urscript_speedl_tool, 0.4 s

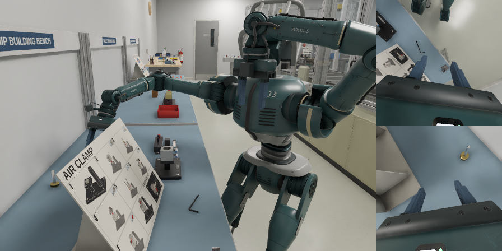R -348 391 954, -21 84 -50, -92 0 40, 70. L 181 166 754, 0 100 0, 68 0 -73, 56. Base. Camera 517, 0 30 95, 100 0 0

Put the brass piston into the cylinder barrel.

speedl(in_tool([0.134, 0.149, 0.109, -0.92, 0.39, 1.15]), a=5) # right
rq_move(94) # right
speedl(in_tool([0.000, 0.000, 0.000, 0.00, 0.00, 0.00]), a=5) # left
rq_move(126) # left
set_base([0.000, 0.000, 0.000])
